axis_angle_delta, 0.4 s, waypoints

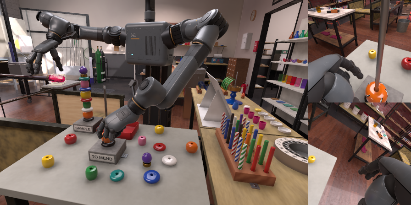R 552 -250 308, 0 0 -100, 100 0 0, 96, tips 17 -13 122, 29 106 123, 6 107 125, -18 107 121. L 598 134 111, -24 -43 -87, -93 35 9, 41, tips 17 -6 123, 27 -85 125, 6 -44 75, -13 -40 66. Camera 1005 492 401, -86 -40 -31, -43 90 3

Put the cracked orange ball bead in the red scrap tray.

right position: 0.0 0.1 0.0; rotation: 0.18 -0.05 0.98 0.1
left position: -1.0 -2.5 -2.6; rotation: -0.21 -0.64 0.74 0.2; thumb: 0.0 0.0 0.0; index: 0.0 0.0 0.0; middle: 0.0 0.0 0.0; ring: 0.0 0.0 0.0
